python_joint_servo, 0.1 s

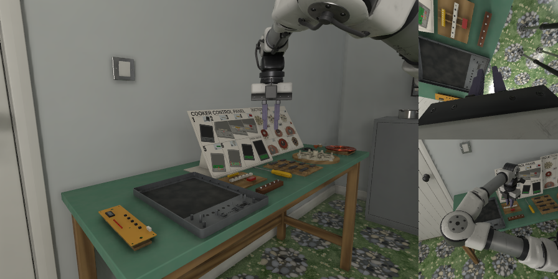R joints -49 109 80 123 68 88 9, 611 -106 229, 0 0 -100, -100 -10 0, 19. Torso joints 607. Base. Camera 529 595 299, 36 -92 -16, -93 -37 -2
arm.servo_j([-0.860, 1.905, 1.388, 2.144, 1.191, 1.538, 0.166])
arm.gripper.move(0.019)
torso.move(0.607)
base.move(0.000, 0.000, 0.000)

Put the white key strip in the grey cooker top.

arm.servo_j([-0.764, 1.883, 1.474, 2.077, 1.248, 1.501, -0.312])
